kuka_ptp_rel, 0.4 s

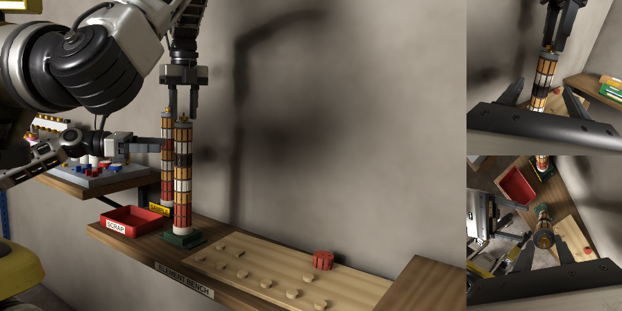R joints 137 5 -138 85 -33 66 165, 463 -49 337, 0 0 -100, 87 -50 0, 40. L joints 4 21 -24 121 71 -33 -43, 429 4 258, 54 -84 0, -84 -54 0, 76. Torso joints 406. Base. Camera -305 -626 442, 85 48 -21, 50 -87 3

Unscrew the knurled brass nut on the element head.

R: PTP_REL {A1 -0.25, A2 0.09, A3 0.16, A4 0.07, A5 -0.31, A6 -0.11, A7 -0.78}
R: GRIP(0.0)
